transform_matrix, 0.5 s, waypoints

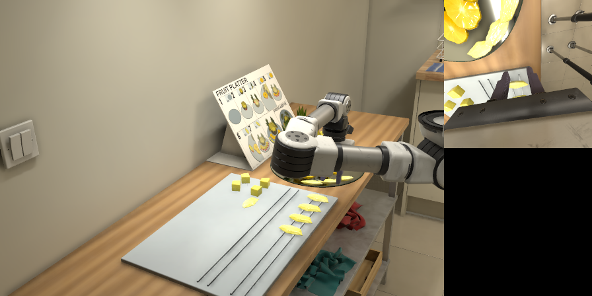R 547 -120 63, 0 9 -100, -100 -6 0, 36. Base. Camera 128 1129 718, 50 -78 -39, -85 -52 -4
matrix: 0.060 -0.998 -0.004 0.547 -0.994 -0.060 0.086 -0.120 -0.086 -0.001 -0.996 0.063; gripper: 0.036
base: 0.000 0.000 0.000

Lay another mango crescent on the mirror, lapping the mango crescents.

matrix: 0.649 -0.760 -0.029 0.553 -0.759 -0.650 0.037 -0.012 -0.047 -0.002 -0.999 0.067
